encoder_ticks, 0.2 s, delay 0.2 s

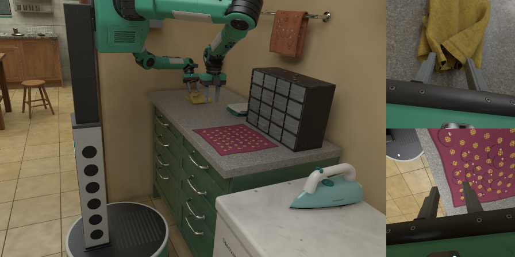R joints 91 51 -124 126 -111 63 -6, 414 -233 1100, -1 0 -100, 100 -7 0, 40. L joints 29 21 13 50 49 -99 -112, 609 409 960, 1 -65 -76, -100 0 -1, 50. Torso joints 934. Base. Camera -186 -1394 1485, 38 85 -38, 92 -39 5
3078,2628,632,3478,783,2763,1975,40,2378,2288,2190,2619,2609,919,774,50,934,0,0,2048

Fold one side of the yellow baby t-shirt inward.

3079,2628,632,3478,784,2764,1974,40,2364,2301,2170,2686,2561,918,811,50,934,0,0,2048
